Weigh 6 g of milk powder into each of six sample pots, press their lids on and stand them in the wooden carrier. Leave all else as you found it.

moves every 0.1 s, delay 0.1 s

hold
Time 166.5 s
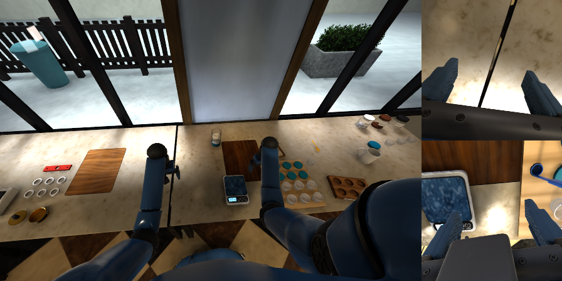C550 R572702365500600500598500520094e560650286 L447686339500600500402500480094e448651263 E490549

E500507
E500522
E500535
E500533
hold
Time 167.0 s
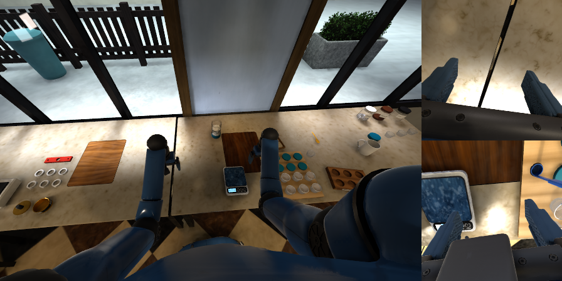C554 R572700366500600500598500520094e560648287 L447685340500600500402500480094e448649264 E490553

hold
hold
hold
hold
hold
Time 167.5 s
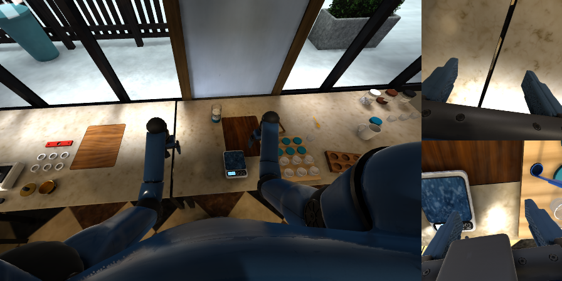C558 R572698367500600500598500520094e560647288 L447683341500600500402500480094e448648265 E490557

R500499500501500500500 L499499501
R500495501505500499500 L495497506502500500500
R500490502509500498500 L490495513504500501500
R501486503514500498500 L481490523506500501500
R501483504516500497500 L473486533509500502500
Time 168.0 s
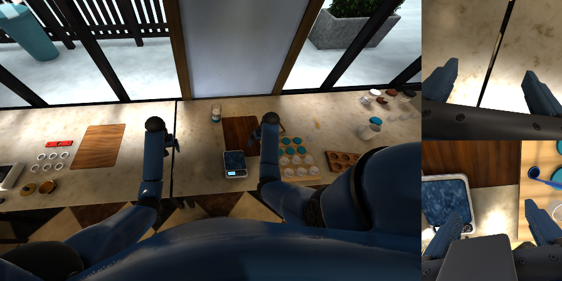C558 R572696367501600507598497520094e559648284 L445682344499600503402500480094e448647266 E490557

R501482504517500497500 L469484538511500502500
R501482503518500497500 L467484540511500502500
R501480502517499499500 L467483540511500502500
R501476501515498501500 L468483540511500502500
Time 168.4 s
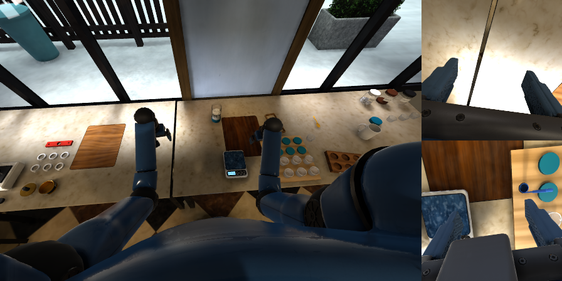C558 R572689369505594533598489518094e558652273 L432676360497598517402500480094e443643274 E490557

R502469498514497504500 L468483540511500502500
R503462495513495508500 L468482540512500503500
R503459493513493510500 L468482540512500503500
R503460493512493510500 L468483540511500502500
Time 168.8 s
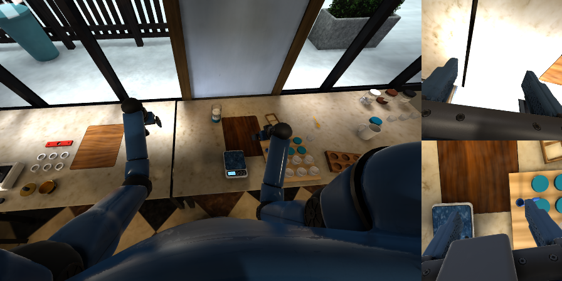C558 R573675368497585553597491521094e558654264 L417668377493594533402500480094e437637283 E490557

R502469494509495508500 L468483539511500502500
R501479496507497505500 L471484536511500502500
R501489498504498503500 L479488527508499501500
R500496500501499501500 L486492517505499501500
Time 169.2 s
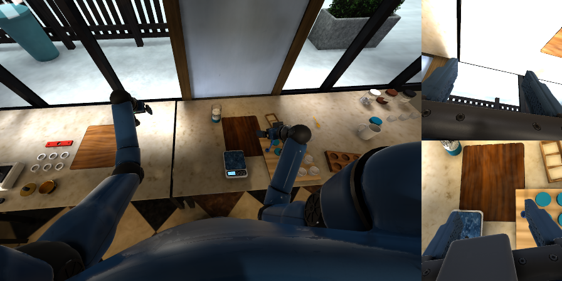C558 R574662366483576563596499527094e558654262 L404662392491588546402500480094e431629291 E490557

L494496509503500501500
L499498503
hold
hold
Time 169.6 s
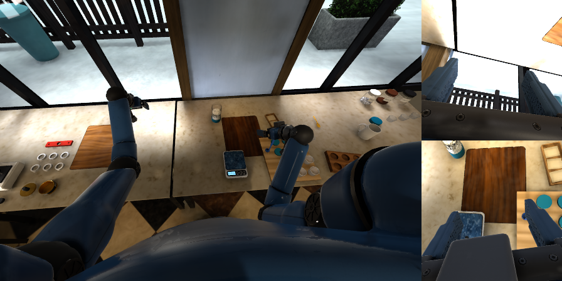C558 R574660366481574564596500528094e559654262 L399659399489585552402500480094e429626294 E490557

L500500499
B500496499
B500489498
B500480497
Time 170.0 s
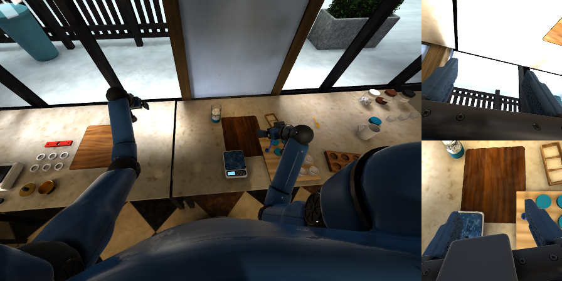C558 R575660366481574564596500528094e559654262 L400659399490585552402500480094e429626294 E490557

B500472496
B500465495
B500459493
B500453492
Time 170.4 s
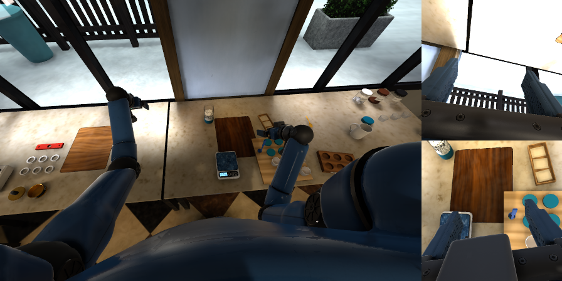C558 R574660366481574564596500528094e557654262 L399659399490585552402500480094e427626293 E490557

B500449492
B500446492
B499443491
B499441490
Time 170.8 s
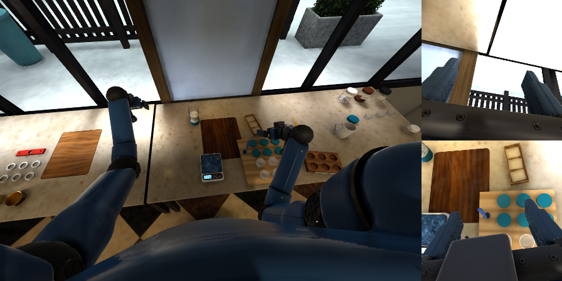C558 R574660366481574564596500528094e556654262 L399659399489585552402500480094e426626293 E490557

B500441490
B500442491
B500444491
B500447492
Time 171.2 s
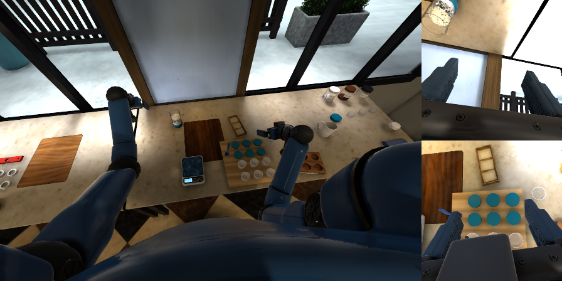C558 R574660366481574564596500528094e558654262 L399659399489585552402500480094e428626294 E490557

B500450492
B499455493
B500461494
B500468495
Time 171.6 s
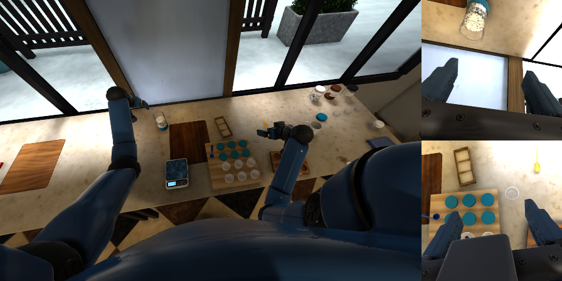C558 R574660365481574564596500528094e556654262 L399659398489585552402500480094e426626293 E490557

B500475496
B500483497
B500491498
hold
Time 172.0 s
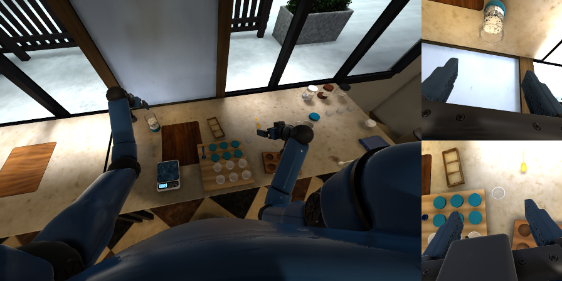C558 R574660365481574564596500528094e557654262 L399659398489585552402500480094e427626293 E490557

hold
hold
hold
hold
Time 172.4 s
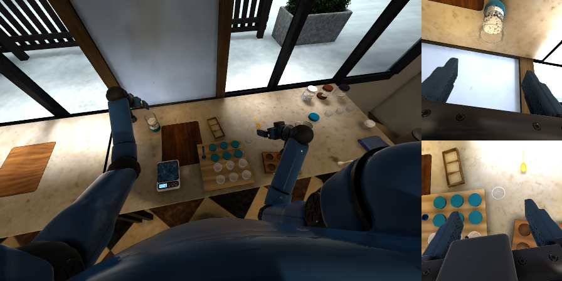C558 R574660366481574564596500528094e559654262 L399659399489585552402500480094e430626294 E490557

hold
R501501500 L501500500
R500504500e500505500 L499504500e500505500
R499510499e500511500 L499511499e500511500
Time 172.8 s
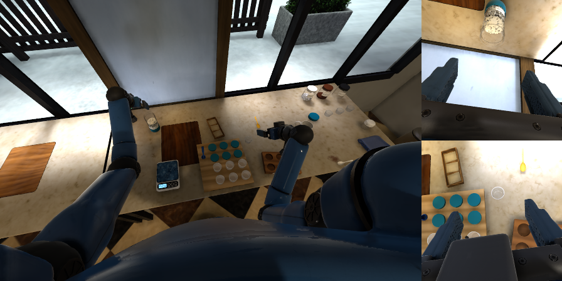C558 R574661366481574564596500528094e558654262 L399659399489585552402500480094e428626293 E490557

R499515499e500517500 L499516499e500517500
R500520500e500520500 L500520500e500520500
R500525501e499521499 L500524501e500522500
R500526500e499521498 L501525500e500522499
